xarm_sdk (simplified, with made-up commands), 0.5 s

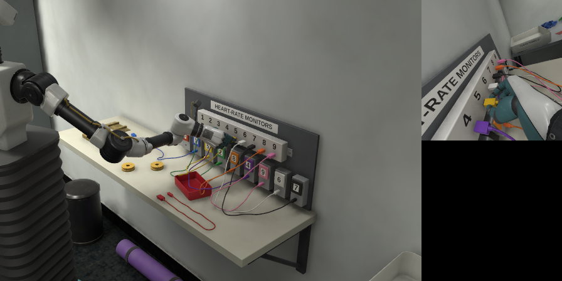R 454 -753 1062, 78 -43 -45, -48 -88 -1, 3, tips 13 38 122, 15 67 126, 6 44 65, -10 42 57, -22 40 53. Base. Camera -1207 -1323 1829, 85 34 -41, 37 -93 1
arm.set_servo_cartesian([454.1, -753.5, 1062.5, -178.3, -63.1, -30.4])
arm.set_gripper_position(25)
arm.move_thumb(12.6, 37.7, 122.3)
arm.move_index(14.7, 66.6, 125.9)
arm.move_middle(6.5, 44.3, 65.5)
arm.move_ring(-10.4, 42.0, 57.4)
arm.move_little(-21.8, 40.5, 52.8)
base.move(0.0, 0.0, 0.0)

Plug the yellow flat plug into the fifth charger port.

arm.set_servo_cartesian([457.3, -750.9, 1065.3, -177.9, -63.6, -30.2])
arm.set_gripper_position(137)
arm.move_thumb(15.0, 25.5, 124.3)
arm.move_index(15.5, 68.0, 125.0)
arm.move_middle(6.5, 43.7, 74.5)
arm.move_ring(-10.3, 40.4, 68.6)
arm.move_little(-21.3, 40.0, 57.7)
base.move(0.1, -0.1, 0.0)
